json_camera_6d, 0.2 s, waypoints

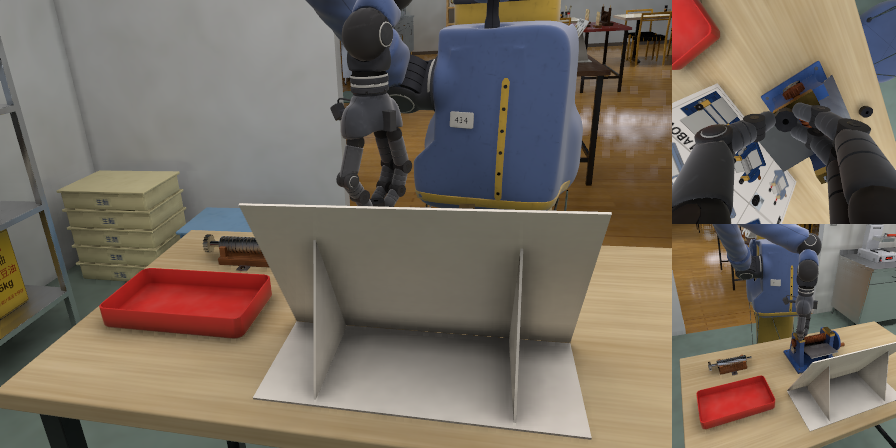R 66 -44 942, 7 92 38, 75 -30 59, 20, tips 0 -22 176, 15 20 178, -15 20 177. Camera 492, -7 -92 -38
{"arm": {"position": [0.066, -0.044, 0.942], "rotation": [-0.654, -0.244, 0.716, 0.753, -0.297, 0.587], "gripper": 0.020, "thumb": [0.000, -0.022, 0.176], "index": [0.015, 0.020, 0.178], "middle": [-0.015, 0.020, 0.177]}}

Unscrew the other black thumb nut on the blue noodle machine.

{"arm": {"position": [0.067, -0.045, 0.941], "rotation": [-0.910, -0.091, 0.404, 0.408, -0.364, 0.837], "gripper": 0.004, "thumb": [0.000, -0.005, 0.169], "index": [0.015, 0.008, 0.173], "middle": [-0.015, 0.009, 0.173]}}
